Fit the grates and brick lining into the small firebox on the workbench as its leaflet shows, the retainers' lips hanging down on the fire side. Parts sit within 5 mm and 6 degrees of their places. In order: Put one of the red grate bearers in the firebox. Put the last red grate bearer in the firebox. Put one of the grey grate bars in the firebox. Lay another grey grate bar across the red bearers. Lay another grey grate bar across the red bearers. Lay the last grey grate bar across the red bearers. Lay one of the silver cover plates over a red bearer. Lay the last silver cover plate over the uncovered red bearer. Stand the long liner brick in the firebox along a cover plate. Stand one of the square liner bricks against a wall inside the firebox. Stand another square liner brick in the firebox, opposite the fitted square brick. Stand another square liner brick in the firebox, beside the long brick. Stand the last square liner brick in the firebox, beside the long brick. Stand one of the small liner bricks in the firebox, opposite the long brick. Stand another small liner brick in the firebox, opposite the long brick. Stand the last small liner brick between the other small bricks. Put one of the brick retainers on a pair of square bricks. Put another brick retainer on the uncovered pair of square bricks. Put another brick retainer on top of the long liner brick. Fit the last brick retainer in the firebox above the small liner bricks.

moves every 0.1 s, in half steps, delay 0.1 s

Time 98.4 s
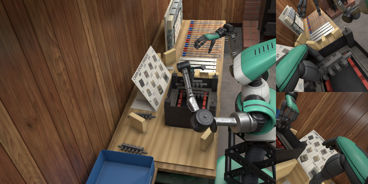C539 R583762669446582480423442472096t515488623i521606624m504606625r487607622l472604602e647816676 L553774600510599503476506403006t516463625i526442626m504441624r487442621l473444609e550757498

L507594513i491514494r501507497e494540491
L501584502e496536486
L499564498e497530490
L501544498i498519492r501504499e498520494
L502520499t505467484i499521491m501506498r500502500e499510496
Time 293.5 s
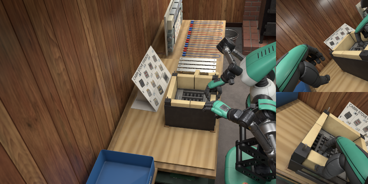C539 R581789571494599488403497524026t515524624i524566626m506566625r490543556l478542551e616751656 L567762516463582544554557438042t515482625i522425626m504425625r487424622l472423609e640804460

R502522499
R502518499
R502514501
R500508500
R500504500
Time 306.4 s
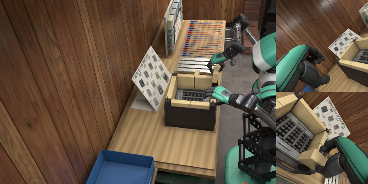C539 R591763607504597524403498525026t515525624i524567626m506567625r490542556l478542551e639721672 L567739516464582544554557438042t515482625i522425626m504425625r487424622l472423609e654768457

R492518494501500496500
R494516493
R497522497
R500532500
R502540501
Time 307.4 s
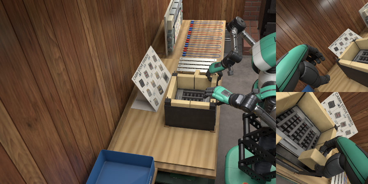C539 R589779606506597525403500525026t516525624i524567626m506566625r490543556l478542551e634725671 L567739516464582544554557438042t515482625i522425626m504425625r487424622l472423609e654769457

R505552503
R507554504
R505544505
R502530501
R500520500
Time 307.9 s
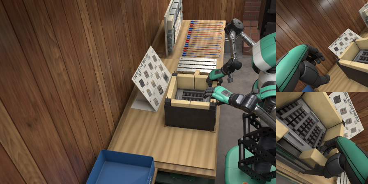C539 R590792607506597525403500525026t516525624i524567626m506567625r490543556l478542551e631728672 L567739516464582544554557438042t515482625i522425626m504425625r487424622l472423609e654769457

R500516500
R500514500
R502510499
R502504499
hold
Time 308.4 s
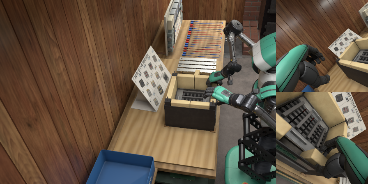C539 R590796607506597524403500525026t515525624i524567626m506567625r490543556l478542551e629730671 L567739516464582544554557438042t515482625i522425626m504425625r487424622l472423609e654768457

hold
Rt501512497i499492498m500495498
R500496500t501500500i500499500m500499500
R500480500t500499500i500501500m500501500
R500462500t500499500i500502500m500502500
R502440499t500499500i500502500m500502500e521478503
R501422502t500497500i500505500m500504500r500499501l500499501e528474503
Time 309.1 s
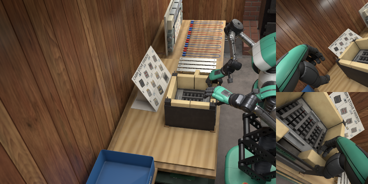C539 R590791607506597525403500524030t515523624i524568626m506568625r490543556l478542551e630729672 L567739516464582544554557438042t515482625i522425626m504425625r487424622l472423609e654769457

R499408513t500492500i500510500m500509500r500499502e532478512
R494406526496500501500i500509499m500509500r500498506l501498505e535486524
R489422554492502502500r500499504l501499503e544500550
R484446581488504503500r500499503l501499506
R482476598488504503500r500498503l500499504
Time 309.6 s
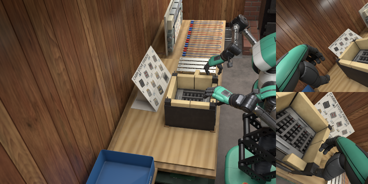C539 R589769615505598521403500525048t515516624i524579625m506578625r490541561l479540555e639725677 L567739516464582544554557438042t515482625i522425626m504425625r487424622l472423609e654769457

R480500605488504503500r500498503l500499504
R480518605486506504500r500499503l500500502
R479528603486506504500e559558567
R481532602489504505500e563558558
R481530602489504505500r500501501e563558550
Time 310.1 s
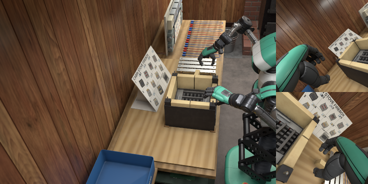C539 R583772641503600508404500529049t515515624i524579625m506579625r490539564l478539559e653738697 L567739516464582544554557438042t515482625i522425626m504425625r487424622l472423609e654769457

R481532600487504505500
R481534600487504505500r500501501
R483540600489506505500
R482544598489506505500
R485552591489504505500
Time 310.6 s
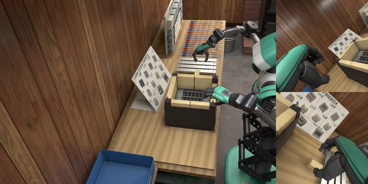C539 R578781667499600496406500533049t515515624i524579625m506579625r490540566l479539560e669754708 L567739516464582544554557438042t515482625i522425626m504425625r487424622l472423609e654769457

R486558582491504504500
R489568561492504502500
R493572535
R498564515499500502500
R501548504
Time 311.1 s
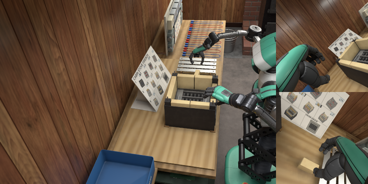C539 R575799683496599489406500535049t515515624i524579625m506579625r490540566l479539560e679765710 L567739516464582544554557438042t515482625i522425626m504425625r487424622l472423609e654769457

R502526499
hold
hold
R499530496t500503500i500497500m500497500
R499558496499500498500t500505500i500495500m500495500
